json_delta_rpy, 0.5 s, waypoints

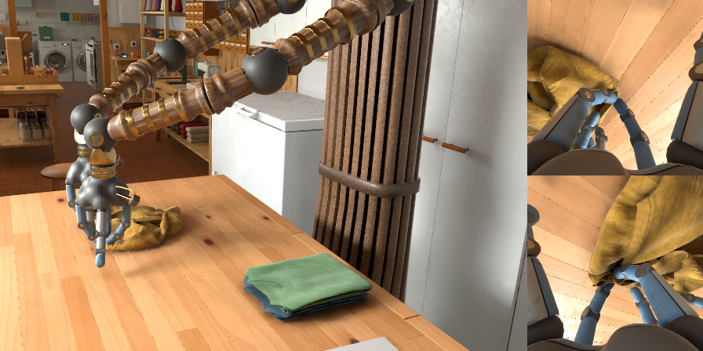R 805 -122 883, 1 9 -100, 35 93 9, 182, tips 0 -142 158, 9 0 175, 0 60 179, -10 0 175. L 821 43 883, 0 -9 -100, 35 93 -8, 191, tips 0 151 152, 9 0 175, 0 -60 179, -9 0 175. Base. Camera 1160 1313 1440, -52 -81 -28, -85 53 3

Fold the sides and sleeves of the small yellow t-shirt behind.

{"right": {"position": {"x": -4.7, "y": -2.1, "z": 15.0}, "rotation": {"roll": 0.1, "pitch": 0.1, "yaw": 1.2}, "index": {"index_x": -11.9, "index_y": 0.0, "index_z": -7.9}, "middle": {"middle_x": 0.0, "middle_y": 0.1, "middle_z": -0.1}, "ring": {"ring_x": 12.0, "ring_y": 0.0, "ring_z": -7.6}}, "left": {"position": {"x": -7.7, "y": 2.0, "z": 14.7}, "rotation": {"roll": -0.3, "pitch": 0.3, "yaw": 1.2}, "thumb": {"thumb_x": 0.0, "thumb_y": -0.1, "thumb_z": -0.1}, "index": {"index_x": -11.9, "index_y": 0.0, "index_z": -7.8}, "ring": {"ring_x": 11.8, "ring_y": 0.0, "ring_z": -7.8}}, "base": {"forward": 0.1, "left": 0.0, "turn_left": 0.0}}
